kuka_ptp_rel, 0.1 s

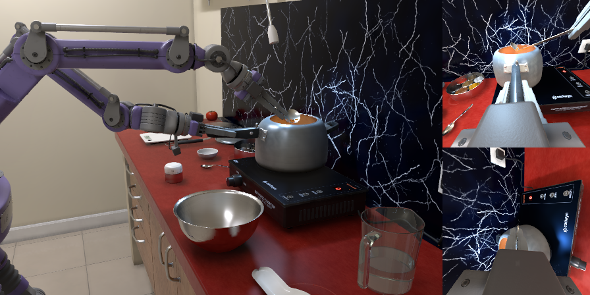R joints 8 41 88 0 35 90, 805 -299 288, 75 -12 -65, -64 10 -76, 2. L joints -32 42 122 -72 33 74, 712 -142 208, 96 0 -26, 0 -100 0, 26. Torso joints 318. Camera 259 -1298 534, 33 90 -29, 94 -35 -2

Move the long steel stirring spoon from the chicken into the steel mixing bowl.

R: PTP_REL {A1 0.51, A2 -1.54, A3 -0.86, A4 0.72, A5 -0.45, A6 -1.65}
R: GRIP(0.0)
L: PTP_REL {A1 -0.03, A2 -0.06, A3 0.01, A4 -0.06, A5 0.03, A6 0.05}
L: GRIP(0.3)
